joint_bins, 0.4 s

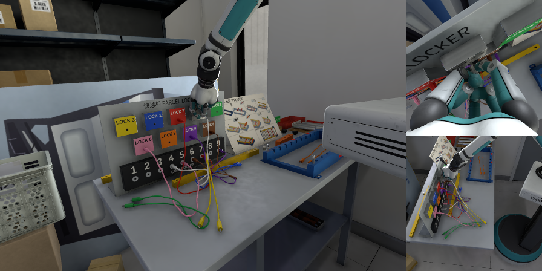R joints -31 37 95 -45 22 -140, 690 305 240, 57 3 -82, -71 -48 -51, 25, tips 0 17 122, 11 0 145, -15 -21 76, 12 -15 98, -12 -1 146. Torso joints 766. Base. Camera -133 503 386, 94 -23 -27, -25 -97 -7

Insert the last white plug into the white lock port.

127 129 125 129 129 127 52 128 128 128 128 128 128 128 128 128 128 128 128 128 128 128 128 128 128 128
